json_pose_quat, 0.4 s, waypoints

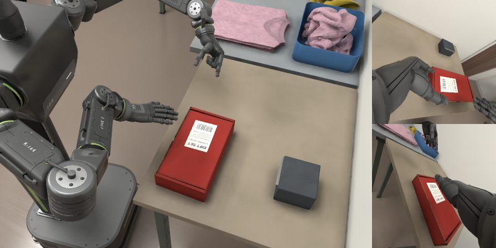R 381 18 916, 14 8 -99, 84 52 16, 25, tips 47 87 62, 22 120 81, 4 129 86, -15 122 82, -34 105 70. L 516 239 979, -15 -91 -40, -91 -3 40, 47, tips 13 2 105, 13 -77 107, 5 -37 62, -8 -34 56, -18 -33 50. Base. Camera 654 -598 1760, -15 60 -79, 97 24 0
{"right": {"position": [0.381, 0.018, 0.916], "rotation": [0.039, 0.485, 0.871, 0.070], "gripper": 0.025, "thumb": [0.047, 0.087, 0.062], "index": [0.022, 0.120, 0.081], "middle": [0.004, 0.129, 0.086], "ring": [-0.015, 0.122, 0.082], "little": [-0.034, 0.105, 0.070]}, "left": {"position": [0.516, 0.239, 0.979], "rotation": [0.488, 0.671, -0.497, 0.253], "gripper": 0.047, "thumb": [0.013, 0.002, 0.105], "index": [0.013, -0.077, 0.107], "middle": [0.005, -0.037, 0.062], "ring": [-0.008, -0.034, 0.056], "little": [-0.018, -0.033, 0.050]}, "base": [0.000, 0.000, 0.000]}

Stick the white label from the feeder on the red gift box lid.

{"done": true}
